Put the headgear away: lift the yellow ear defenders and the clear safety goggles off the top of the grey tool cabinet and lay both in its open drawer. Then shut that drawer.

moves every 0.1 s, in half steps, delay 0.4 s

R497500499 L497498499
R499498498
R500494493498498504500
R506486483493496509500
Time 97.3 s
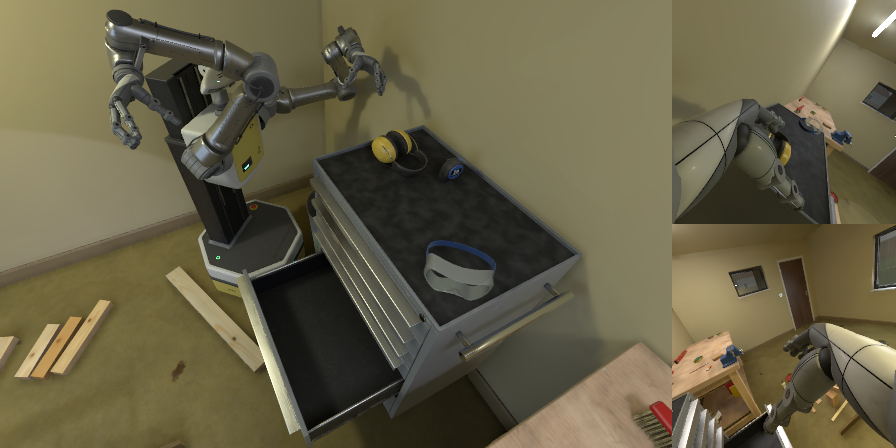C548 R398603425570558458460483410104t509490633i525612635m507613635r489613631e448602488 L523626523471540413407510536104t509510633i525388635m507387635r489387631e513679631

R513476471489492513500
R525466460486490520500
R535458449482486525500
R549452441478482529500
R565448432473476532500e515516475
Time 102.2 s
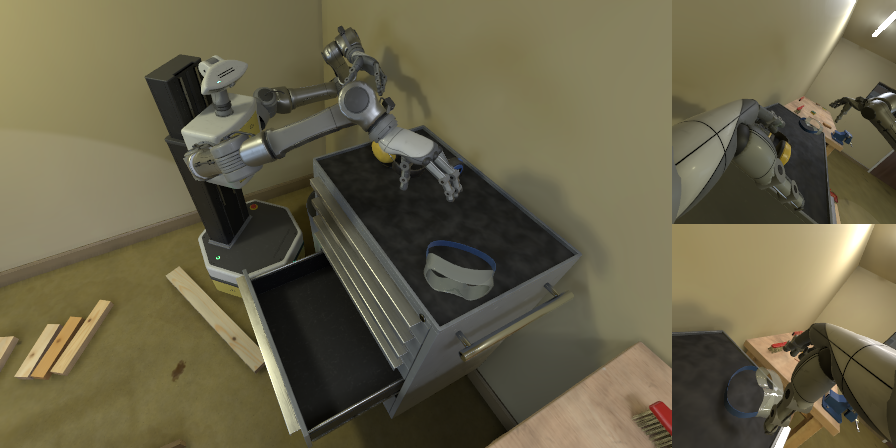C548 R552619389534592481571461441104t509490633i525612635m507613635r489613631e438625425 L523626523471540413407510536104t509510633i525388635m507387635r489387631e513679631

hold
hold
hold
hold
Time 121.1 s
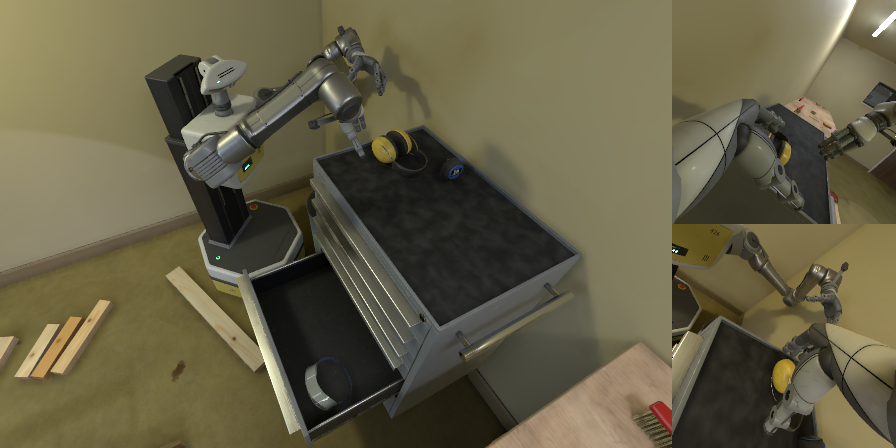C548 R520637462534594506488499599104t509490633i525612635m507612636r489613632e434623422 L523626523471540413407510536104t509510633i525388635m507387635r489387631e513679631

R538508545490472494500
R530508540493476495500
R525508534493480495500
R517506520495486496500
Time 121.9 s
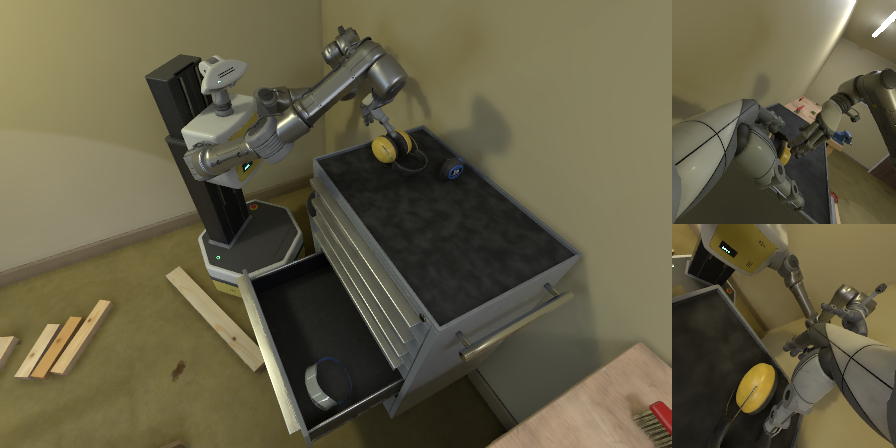C548 R537640482538592510447512584104t509490633i525612635m507612636r489613632e458625449 L524626523471540413407510536104t509510633i525388635m507387635r489387631e513679631

hold
hold
R495500499
R492500498
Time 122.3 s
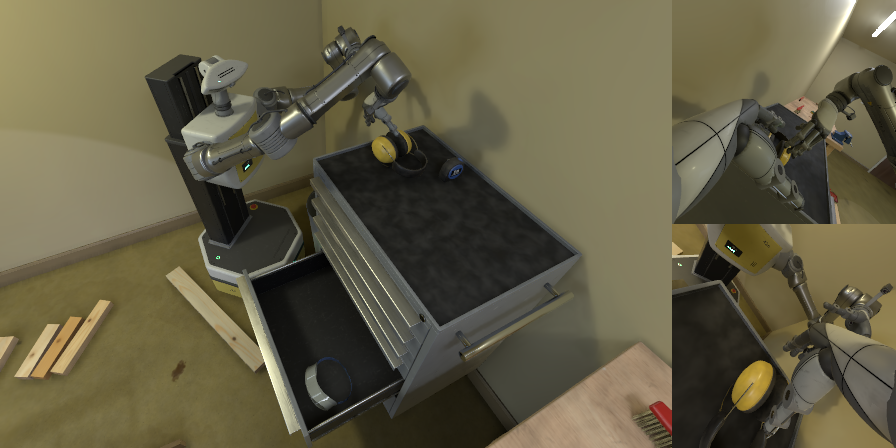C548 R538640483538592511446513583104t509490633i525612635m507612636r489613632e458625450 L523626523471540413407510536104t509510633i525388635m507387635r489387631e513679631

hold
R496500498
R497500499
hold
R498506501
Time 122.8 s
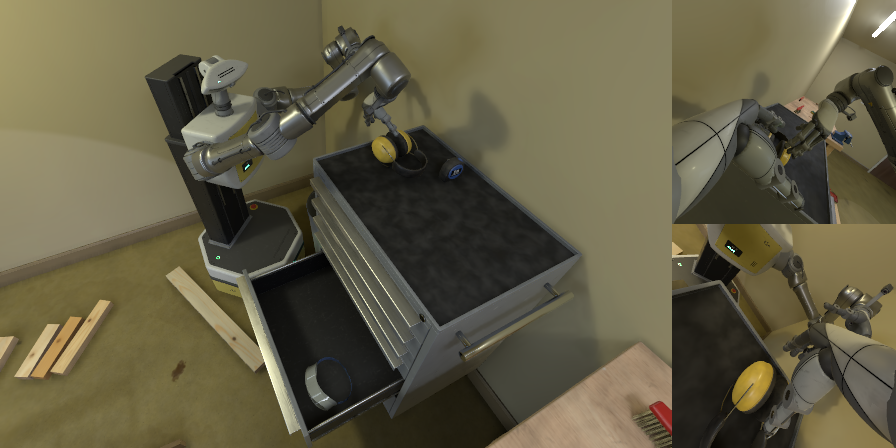C548 R538640482538592511446513583104t509490633i525612635m507612636r489613632e458625449 L524626523471540413407510536104t509510633i525388635m507387635r489387631e513679631

R503530501
R505552501
R507560500
R508556502e508526482
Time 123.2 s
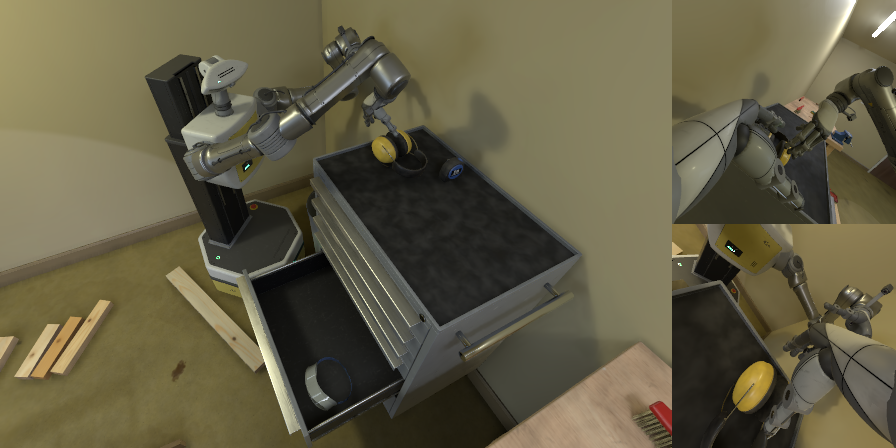C548 R538641482538592511446513583104t509490633i525612635m507612636r489613632e458625448 L523626523471540413407510536104t509510633i525388635m507387635r489387631e513679631

R506548503e507522489
R504542502e508522490
R503534501
R503526501
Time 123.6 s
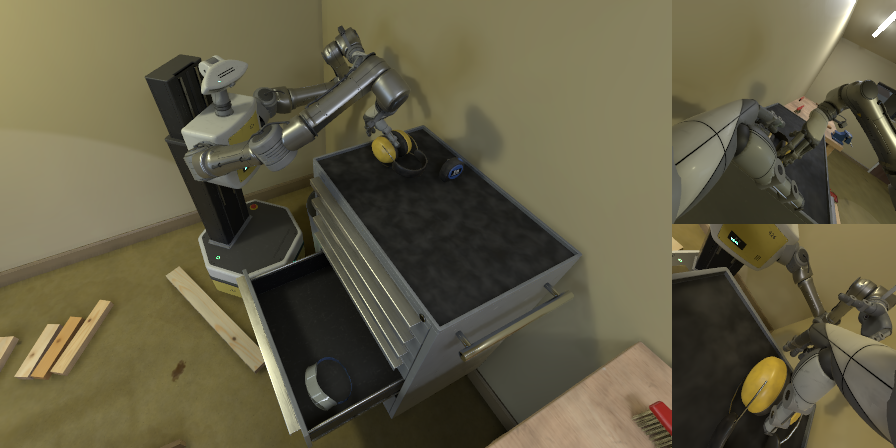C548 R540653483538592510446513583104t509490633i525612635m507612636r489613632e459631442 L524626523471540413407510536104t509510633i525388635m507387635r489387631e513679631

R500512500
R497502499
R496498500
hold
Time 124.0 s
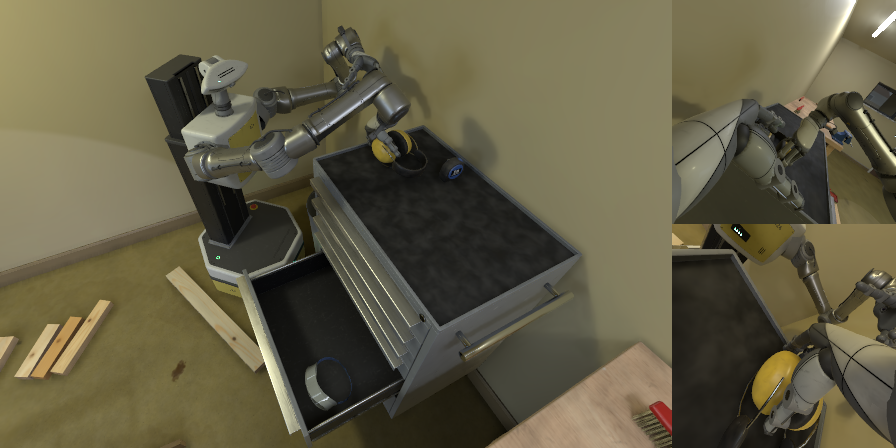C548 R541661483538592511446513583104t509490633i525612635m507612636r489613632e459634440 L523626523471540413407510536104t509510633i525388635m507387635r489387631e513679631

Rt501505501i500498501m500498500r500498500
Rt501507501i500495501m500495500r500495500
Rt501507501
Rt500499500i500496500m500496500r500496500
Ri500497500m500496500r500496500
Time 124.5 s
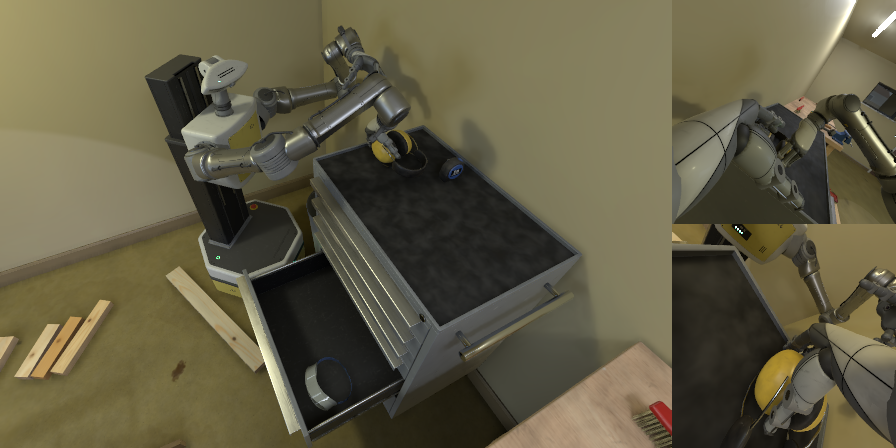C548 R542662483538592511446513583104t509490633i525612635m507612636r489613632e459635440 L523626523471540413407510536104t509510633i525388635m507387635r489387631e513679631

Ri500497500r500496500
Ri500497500m500496500r500496500
Rm500496500r500496500
Ri500497499m500501499r500495500
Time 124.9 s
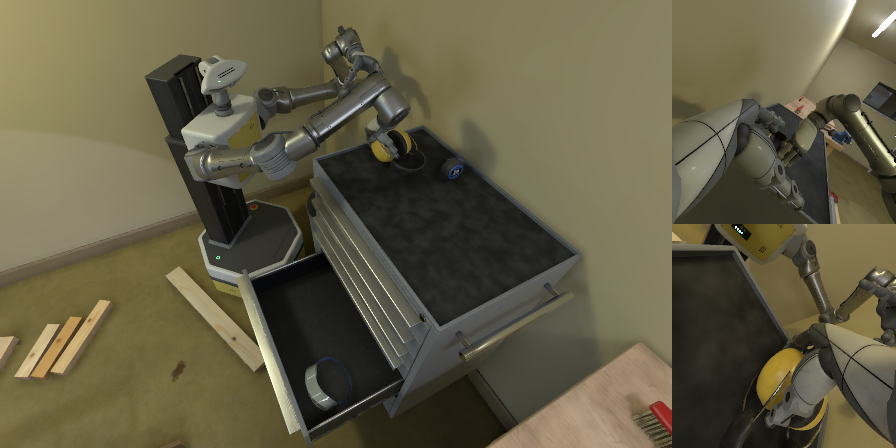C548 R542662484538592511446513583096t509494634i525606636m507607636r489608632e459635440 L523626523471540413407510536104t509510633i525388635m507387635r489387631e513679631

Rr500495500
Ri500497500m500501500r500495500
Ri500494500r500495500
Rr500495500
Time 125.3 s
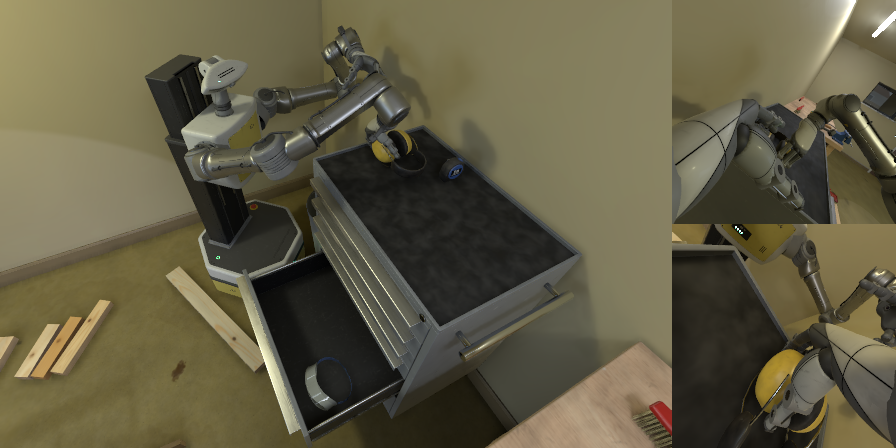C548 R542662484538592511446513583095t509492634i525602636m507604636r489602631e459635440 L523626523471540413407510536104t509510633i525388635m507387635r489387631e513679631

Rt500503501i500499500m500499500r499500500
Rt500516503i500495501m500496500r500502500
Rt501528503i499489501m500493500
Rt501533502i499483500m500491500
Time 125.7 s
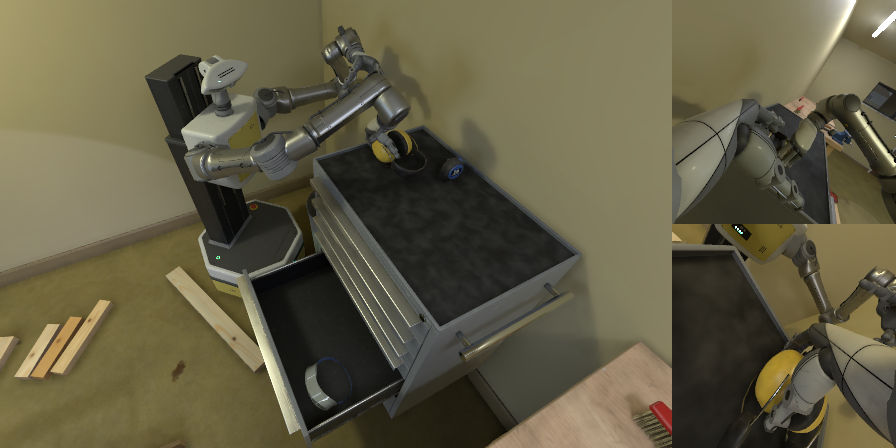C548 R542662484538592511446513583094t509491633i525597635m507605635r489595631e459635440 L523626523471540413407510536104t509510633i525388635m507387635r489387631e513679631

Rt500528502m500490500
Rt500527502i498481500m500489500
Rt500527502
Rt500527502i498482500
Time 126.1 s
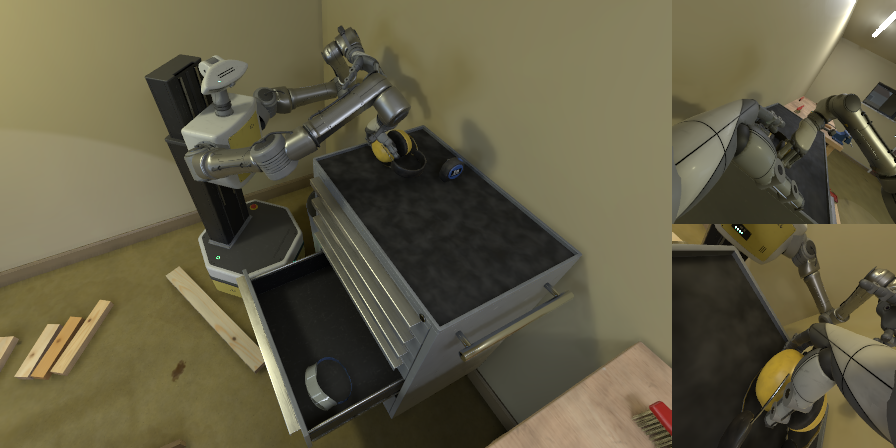C548 R542662484538592511446513583088t510498635i525599636m507605635r489597631e459635440 L523626523471540413407510536104t509510633i525388635m507387635r489387631e513679631

R497494499t500527502
R495478499t500528502
R492462498t499527502
R490448499t499528501
R490444499t499528501r500499500
R492446498t499527501e505474536
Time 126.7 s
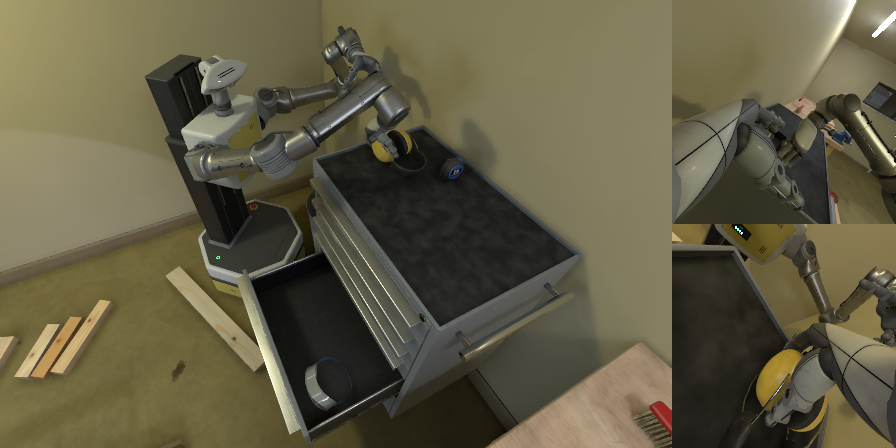C548 R542661484538592511446513583088t510497635i525598636m507604635r489597631e459634440 L524626523471540413407510536104t509510633i525388635m507387635r489387631e513679631

R495456499t499527502
R495474499t499527502
Rt499527502
Rt499527501
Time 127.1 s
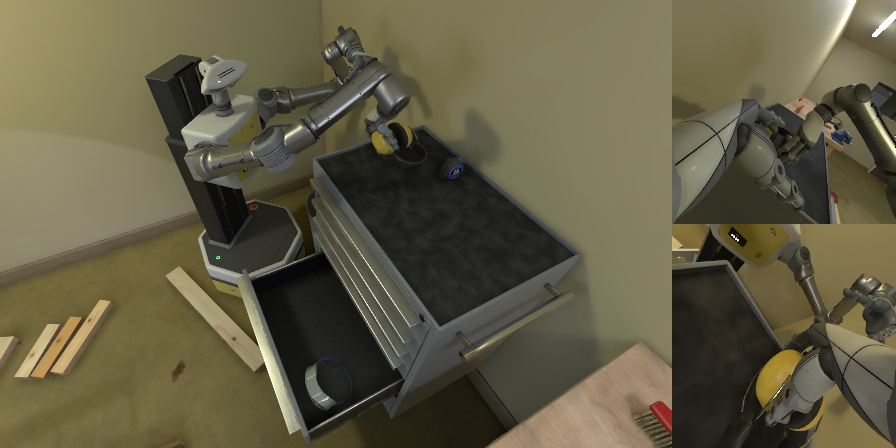C548 R540651483538592511446512583088t510497635i525598636m507604635r489597631e459629446 L523626523471540413407510536104t509510633i525388635m507387635r489387631e513679631

R496498500t498527501
R489496493500502500500t498527501
R466496469501510502500t498526501
R443496443501520502500t498526501
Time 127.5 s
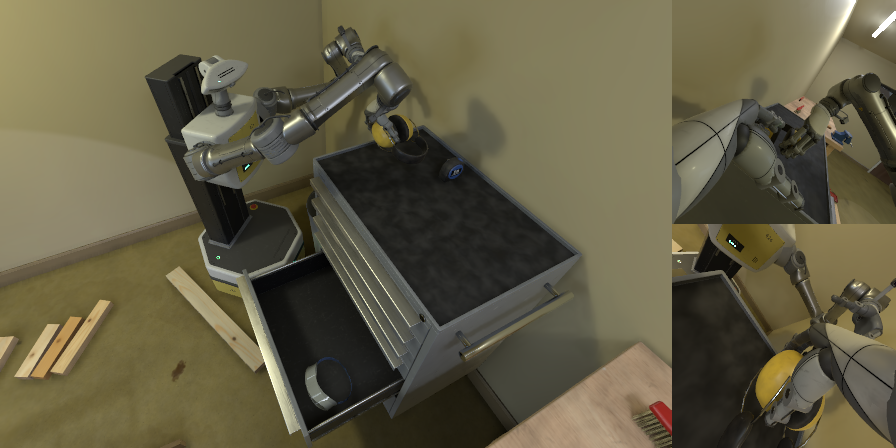C548 R540646483538592511446513583088t510497635i525598636m507604635r488597631e459628448 L524626523471540413407510536104t509510633i525388635m507387635r489387631e513679631

R428494424501526502500t498526501e426496405
R421492421501526502500t498526501e416492412
R420492422500526504500t498526501r501500500e414496421
R420494422500528504500t497526501e414502428
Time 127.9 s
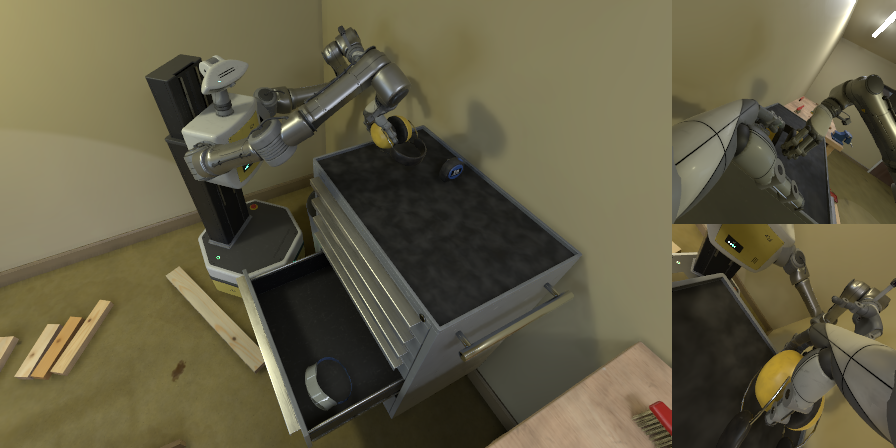C548 R538646481537592509449512585087t510498635i525598636m507604636r488597632e456628443 L524626523471540413407510536104t509510633i525388635m507387635r489387631e513679631

R421496421501528502500t497526501e410506434
R421494421500528500500t497526501e411508443
R421492421500528500500t497526501e413508451
R421494421500528500500t497526501e413508458
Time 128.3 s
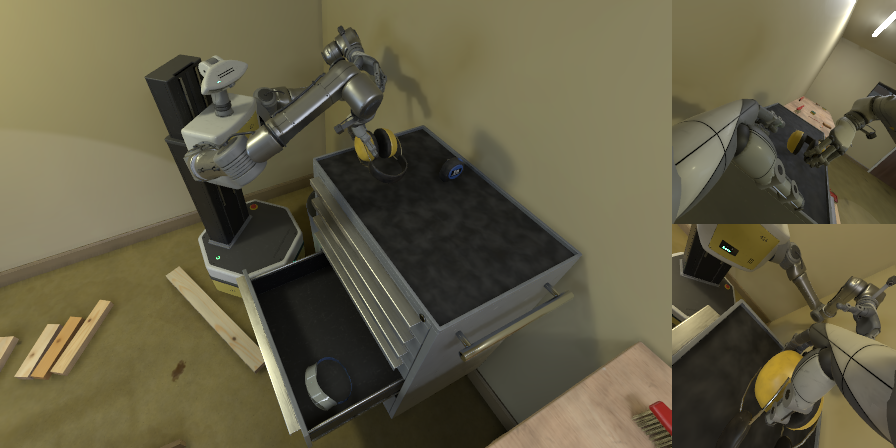C548 R520645462536593501468512594087t510498635i525598636m507604636r489597632e433626419 L523626523471540413407510536104t509510633i525388635m507387635r489387631e513679631

R422494423498526501500t497526501e413512465
R422494423498526501500t497526501e416514471
R423494424499528498500t497526501e415518473
R425500423499528498500t496526501e415522478
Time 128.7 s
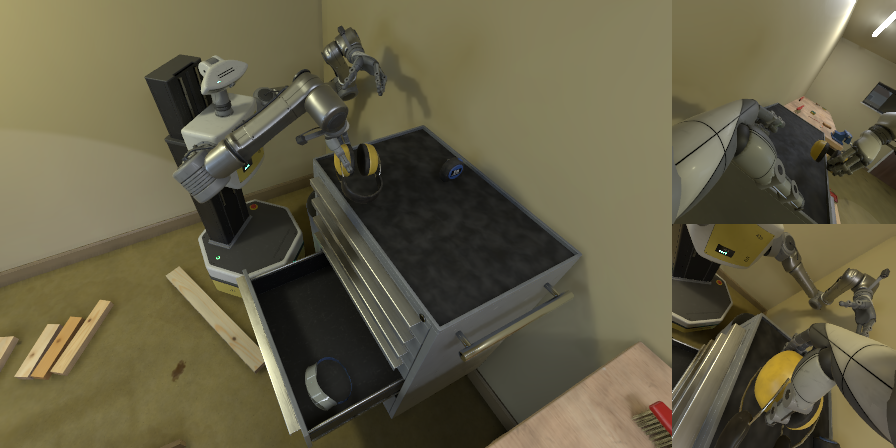C548 R505645447536593494487511598087t510498635i525598636m507604636r489597632e417628409 L523626523471540413407510536104t509510633i525388635m507387635r489387631e513679631

R427514422499526498500t496526501e417528481
R433532426499526498500t496527501e416534484
R444554433499524498500t496527501e420538486
R456574445499520498500t496527501e429536490
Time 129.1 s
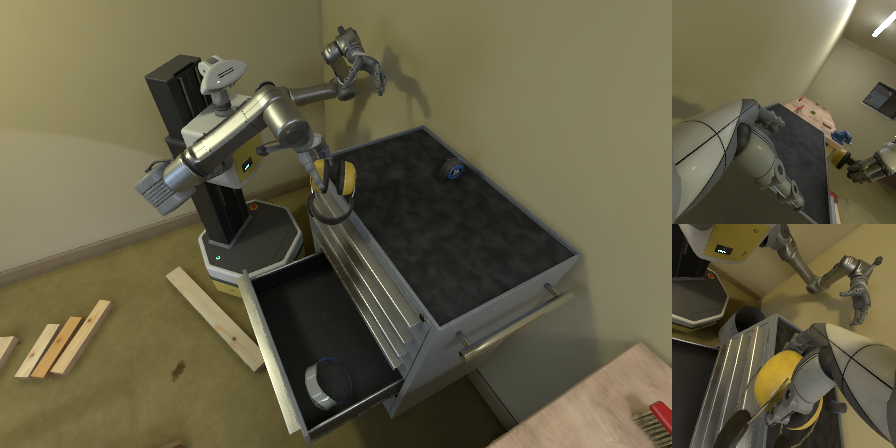C548 R489645429534593486507512599087t510497635i525598636m507604636r489597632e397631402 L523626523471540413407510536104t509510633i525388635m507387635r489387631e513679631

R472588456497514499500t496526501
R485598467497510499500t496526501
R496602477499506498500t496526501
R500604484499504498500t496527501
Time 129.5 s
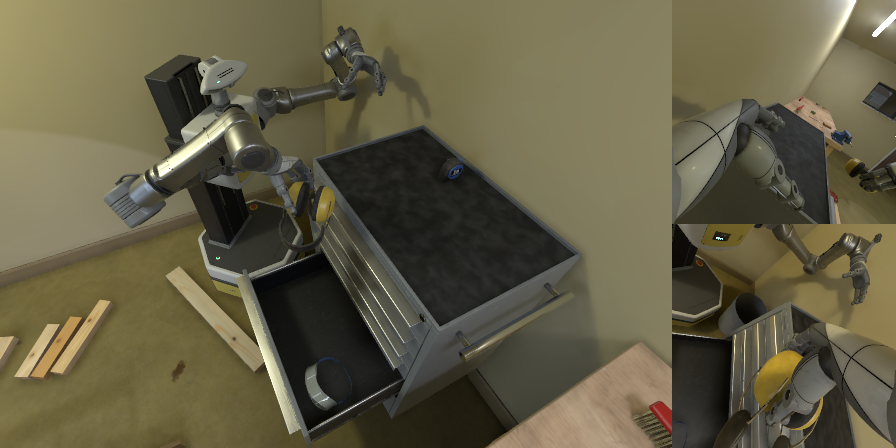C548 R474654411532592479528512595088t510497635i525598636m507604636r489597632e374640398 L523626522471540413407510536104t509510633i525388635m507387635r489387631e513679631

R502604487500504500500t496527501
R505604488500504500500t496526501
R505606493500504500500t496526501
R506606494499504498500t496526501
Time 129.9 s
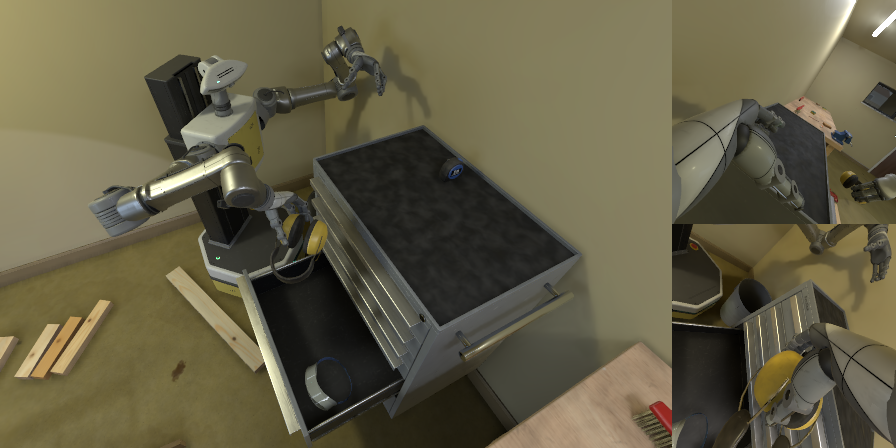C548 R471673404531592476535512593088t510497635i525598636m507604636r489597632e367645398 L523626522471540413407510536104t509510633i525388635m507387635r489387631e513679631

R506606499499504498500t496526501
R506606503500504500500t495526501
R510604508t495526501
R511604510500502500500t495526501e536508490
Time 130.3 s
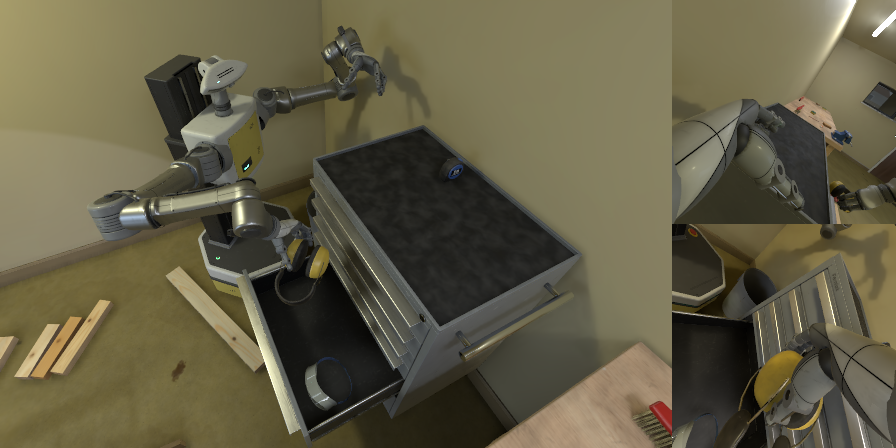C548 R472697401530592476537512592088t510497635i525598636m507604636r489597632e365648397 L523626522471540413407510536104t509510633i525388635m507387635r489387631e513679631

R509606516500504500500t495526501e538512489
R512602521500504500500t495526501e548518488
R511604523501504502500t495526501
R512602525t495526501
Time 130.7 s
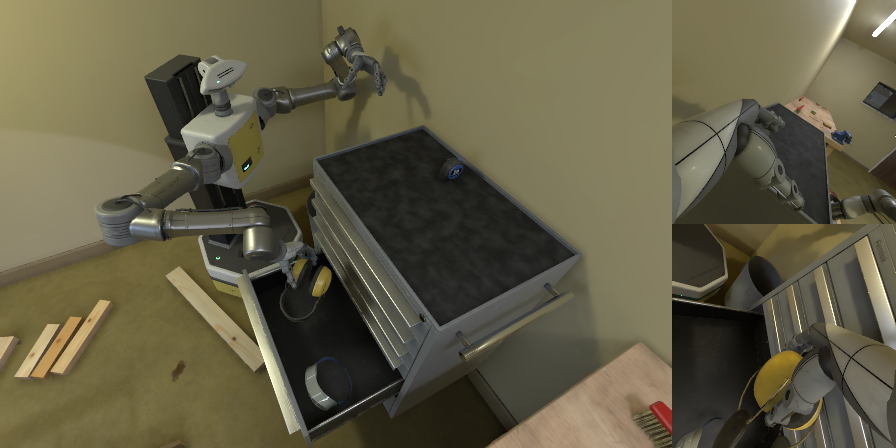C548 R474721401529592475540512591087t510497635i525598636m507603636r489597632e368651395 L523626522471540413407510536104t509510633i525388635m507387635r489387631e513679631

R511604526502502499500t495526501
R511604526502502499500t495526501
R510604522501502502500t495526501e565538492
R508604518500502500500t495526501e571542495
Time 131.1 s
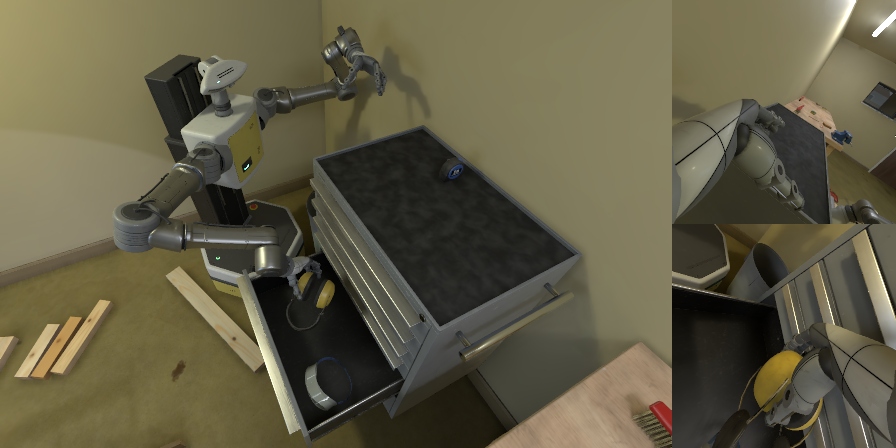C548 R476745404526593475543512590087t510497635i525598636m507603636r489597632e377654393 L523626522471540413407510536104t509510633i525388635m507387635r489387631e513679631

R507602517500502500500t495526501e561548497
R505596513t494526501e557554499
R503588510t494526501e549552501
R503580505t494526501
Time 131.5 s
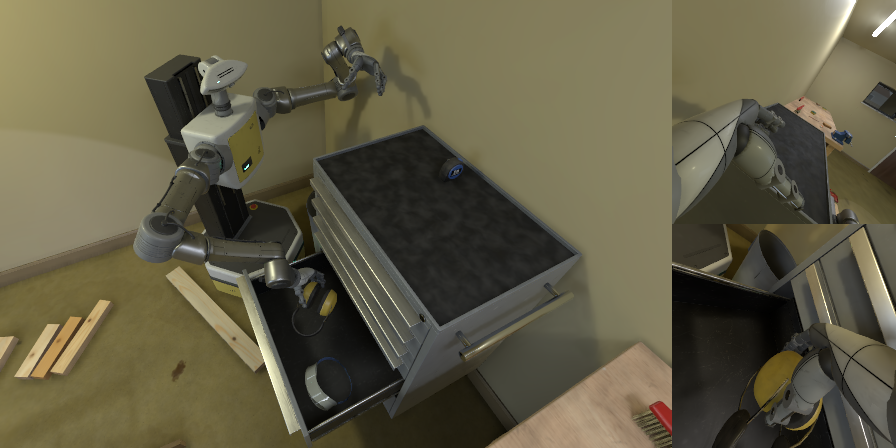C548 R479771409525594476544511589087t510497635i525598636m507603636r489597632e392665390 L523626522471540413407510536104t509510633i525388635m507387635r489387631e513679631

R502572503t494526501
R501560502t494526501
R500552500t494526501
R500542500t494526501
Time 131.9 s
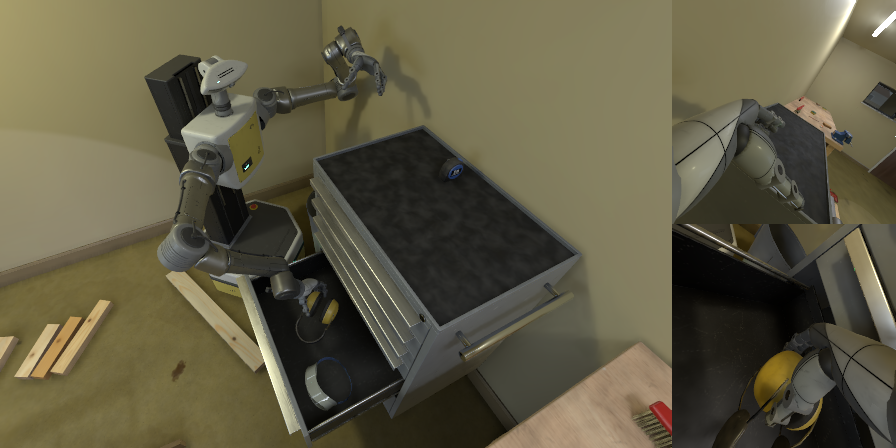C548 R479789411524594476545511589087t510497635i525598636m507603636r489597632e401673390 L523626522471540413407510536104t509510633i525388635m507387635r489387631e513679631

R500534500t494526501
R499526503t494526501r499500500
Rt494526501m500492500
R495506512t494527501i498485500
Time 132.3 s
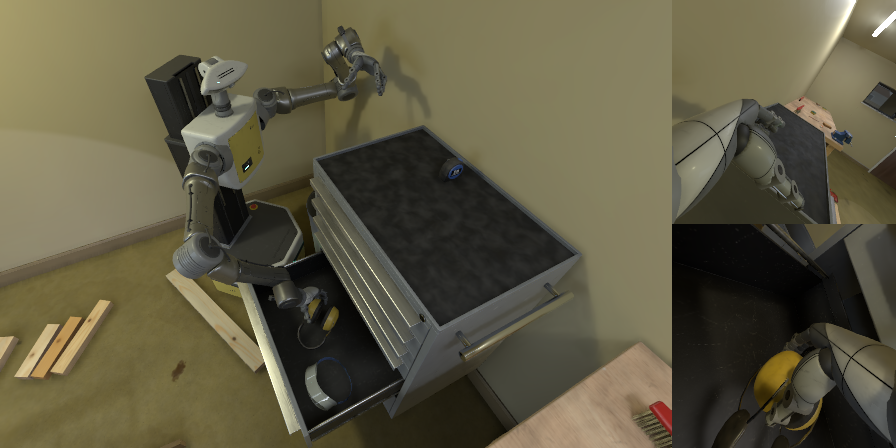C548 R480804412524594476545511589087t510497635i525598636m507603636r489597632e407683391 L523626522471540413407510536104t509510633i525388635m507387635r489387631e513679631

Rt494528501
Rt494528501
R494502513t496518502i499490500m500495500
R495502503503502498500t499504501i500498500m500499500e504500502
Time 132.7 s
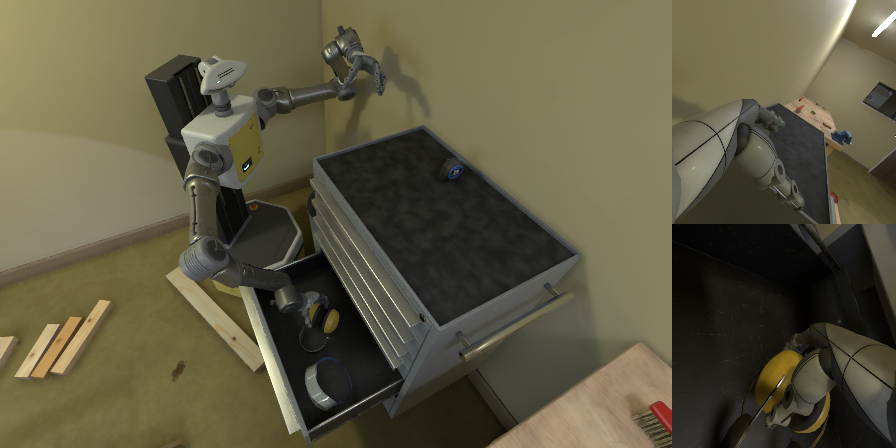C548 R480809410524594474545513589088t510495634i525596636m507602636r489597632e409687392 L523626523471540413407510536104t509510633i525388635m507387635r489387631e513679631

R496500505t500499500i500501500m500501500e508498502
R497494511506500499500r500501500
R495490512t500500501m500501500r500502500e500498500
Rt500499500i500502500m500501500r500502500
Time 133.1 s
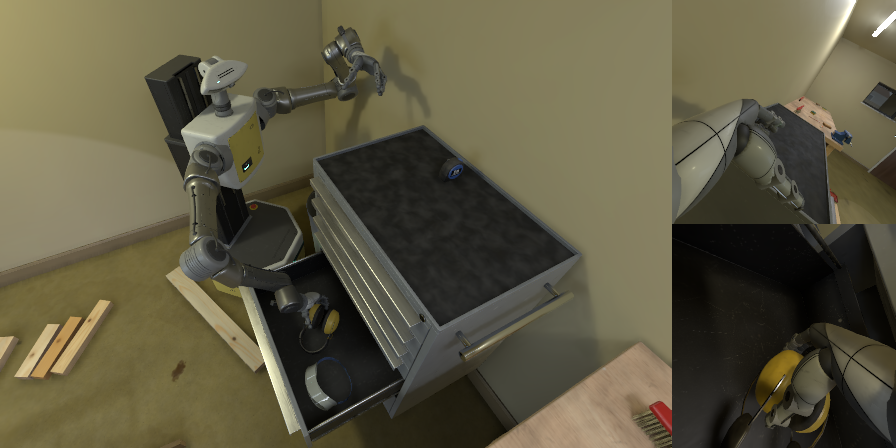C548 R480810409524593474545513588089t509495634i525597636m507603636r488597632e409686392 L523626523471540413407510536104t509510633i525388635m507387635r489387631e513680631

R502492508t500498500i500504500m500504500r500504500
Rt500498500i500510500m500509500r500509500
Ri499509500m500508500r500511500
Rt500499500i499507500r500510500
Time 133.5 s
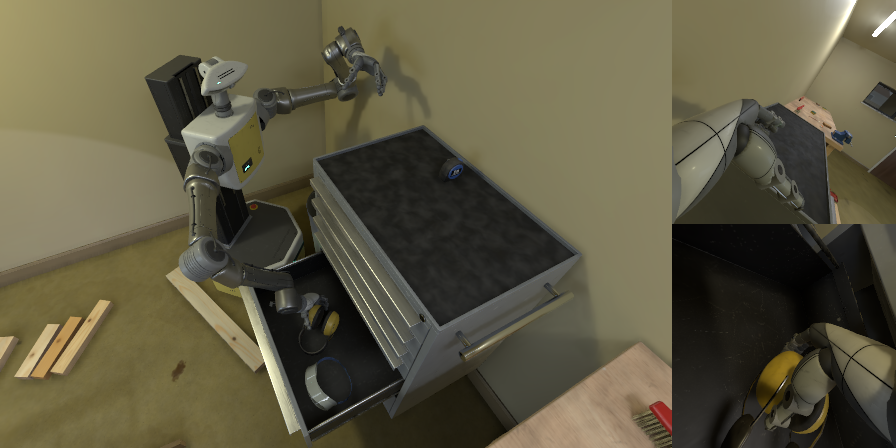C548 R480809409525594476545511588092t509493634i526598636m507604636r488598632e410685392 L523626522471540413407510536104t509510633i525388635m507387635r489387631e513679631

Ri499504499r500507500
R502498503i500503499
R502496503
hold
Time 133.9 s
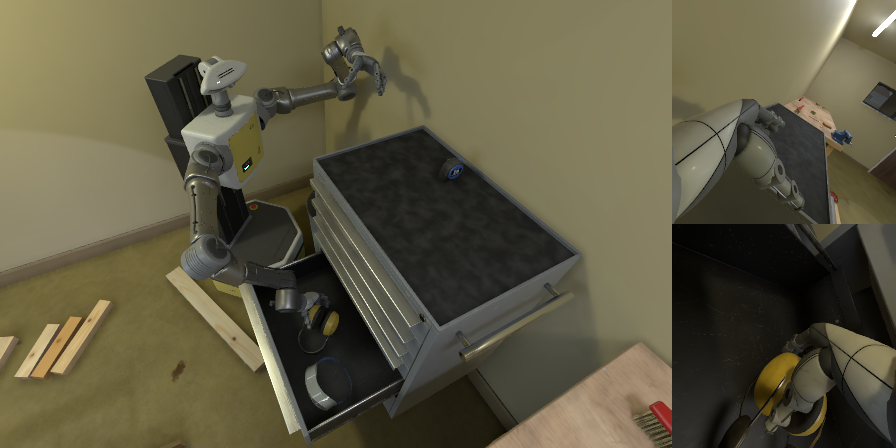C548 R480809409525594476545511589103t509490633i525608636m507612636r488607632e410685392 L523626522471540413407510536104t509510633i525388635m507387635r489387631e513679631

hold
R499494503
R494470506501504497500
R491440508503508494500
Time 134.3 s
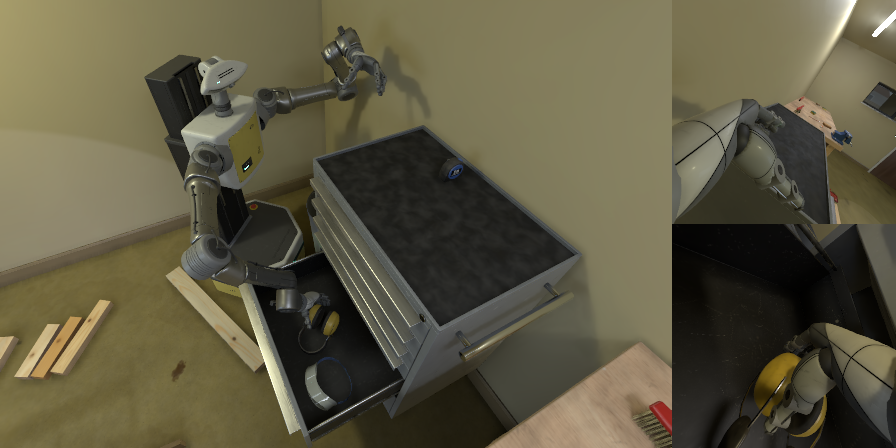C548 R480809410524594476545511589104t509490633i525611635m507613636r488614632e410685392 L523626523471540413407510536104t509510633i525388635m507387635r489387631e513679631

R488414507507512489500
R484402505509516488500
R481396499511520484500
R483396494513524483500m499499500
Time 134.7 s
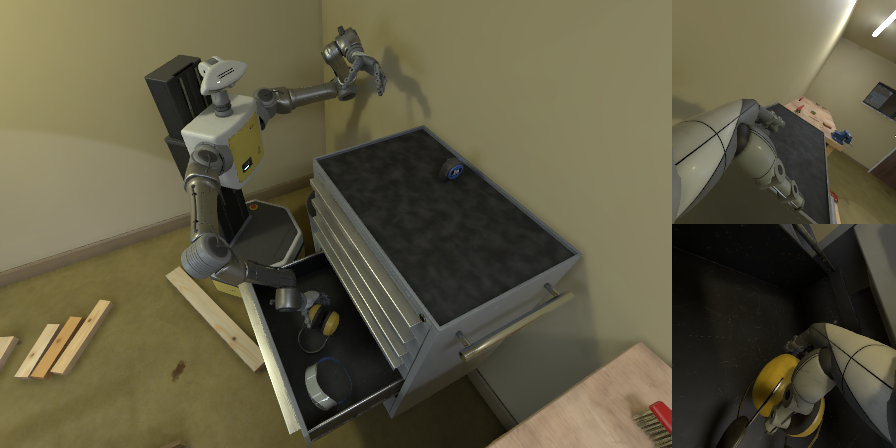C548 R480806410525594476546510588104t509490633i525611635m507613636r488614632e411682392 L523626522471540413407510536104t509510633i525388635m507387635r489387631e513679631

R480398489516526484500
R478402485518528483500t500502501i500499500m500498500r500498500
R471412478519528484500t500505501m500499499r500497500
R463424468519528484500t500511503i500497501m500498500r500494500
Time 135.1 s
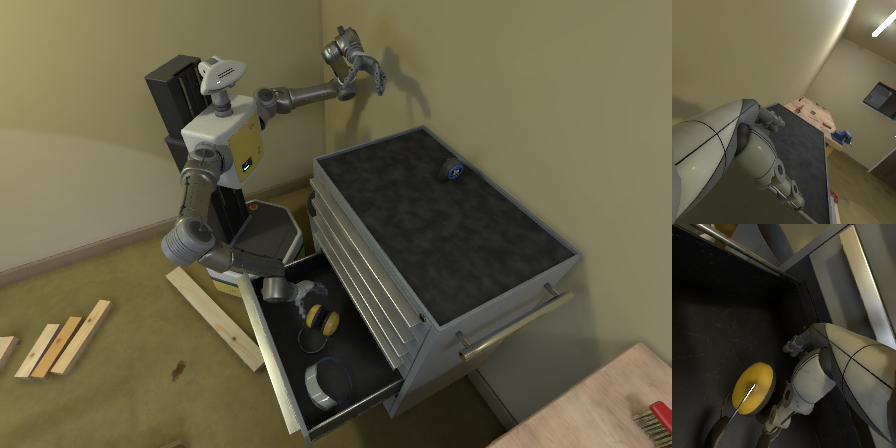C548 R477784410532592479559498581104t509490633i525611635m507613636r488614632e397662391 L523626523471540413407510536104t509510633i525388635m507387635r489387631e513680631

R450444458518528487500t500502500i500502499r500498500
R442458453518526487500t500501499i500500498m500495500r500497500
R433474444519526489500t500502499i500497499m500492500r500494500
R421488437520524491500t501506499i500494499m500490500r500491500
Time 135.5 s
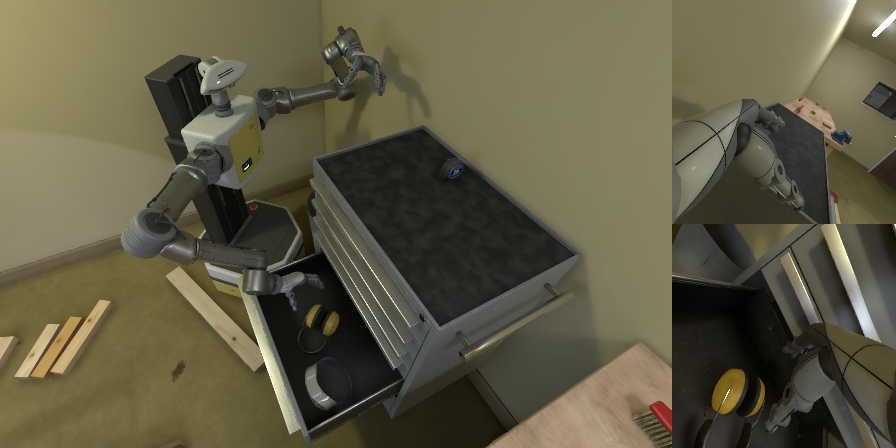C548 R473766407539591483571482568102t509491633i524607636m507611636r488612632e378659392 L523626523471540413407510536104t509510633i525388635m507387635r489387631e513680631

R415496429518524492500t501507499i500492499m500489500r500489500
R412500429519526493500t501508500i500490500m500489500r500489500
R414500428519526493500t502509500i501490500m500489500r500489500
R415502429519524493500t502511500i501489500m500489500r500490500
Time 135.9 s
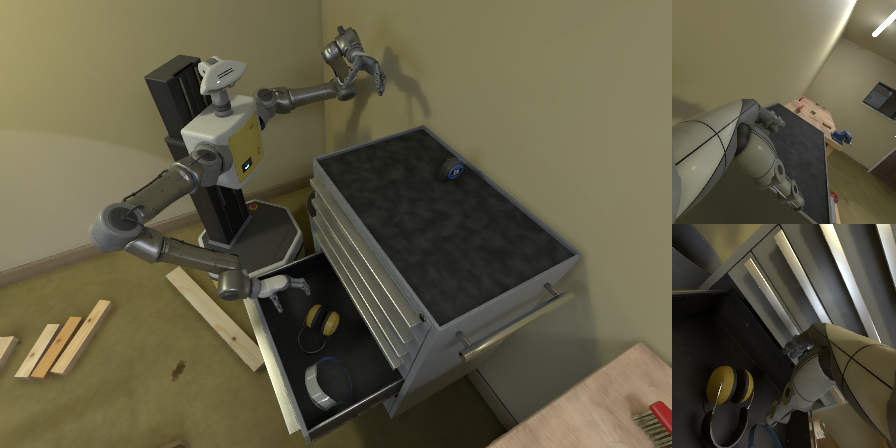C548 R461756397544589487581467549092t510497635i524605636m506606635r488607632e358657396 L523626522471540413407510536104t509510633i525388635m507387635r489387631e513680631

R415500429518524494500t502510500i500489500m500489500r500490500
R415502429519524496500t502510500i500489500m500490500r500490500
R418512432517524497500t502510500i500489500m500490500r500489500
R423528436515522498500t502510500i500489500m500495500r500494500
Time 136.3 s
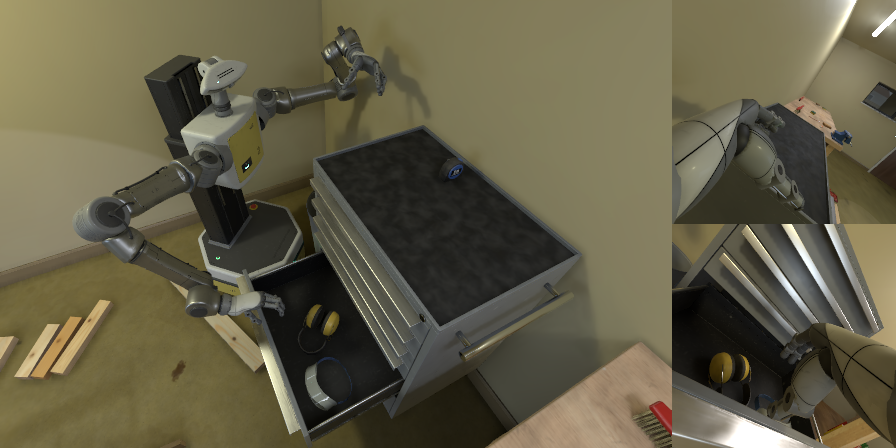C548 R443756382547588492586457528070t511507634i525594636m506592635r488593632e350654400 L523626522471540413407510536104t509510633i525388635m507387635r489387631e513680631

R441552451505516501500t501509500i500495500m500495500r500494500
R464574470497510506500t501507500i500495500m500495500r500495500
R489582490492504510500t500503500m500495500
R504580502490500511500i500499500m500499500
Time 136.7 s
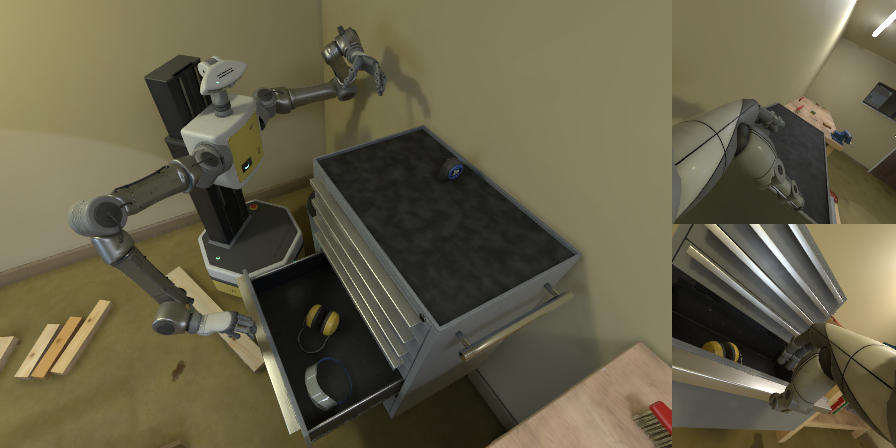C548 R423758365549587496587451503040t514521634i525578636m506578636r488578632e349654400 L523626522471540413407510536104t509510633i525388635m507387635r489387631e513680631

R515570510491498508500t500507499i499495499m500497499
R521556513494498506500t500499500i500499500m500499500e526542485
R516532511t499500500
R504510507i500502500
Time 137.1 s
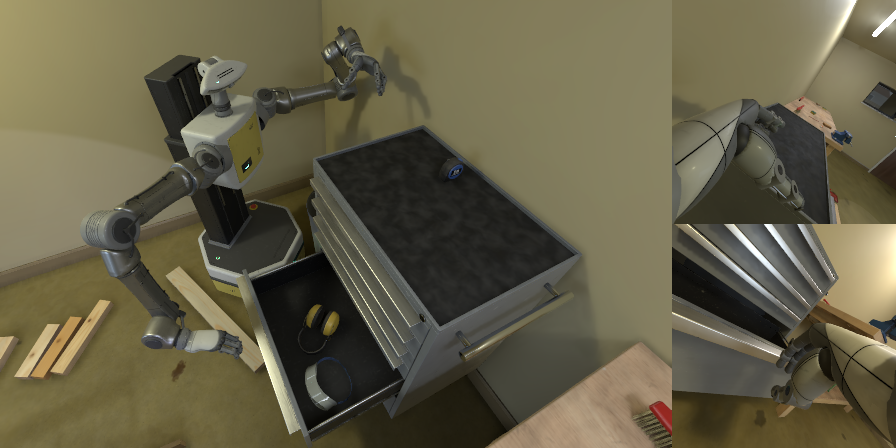C548 R417774359545589492589454499027t515529634i525572636m506572635r488572632e358664394 L523626522471540413407510536104t509510633i525388635m507387635r489387631e513680631

R501498502
Ri500501500
Rt500501500
hold
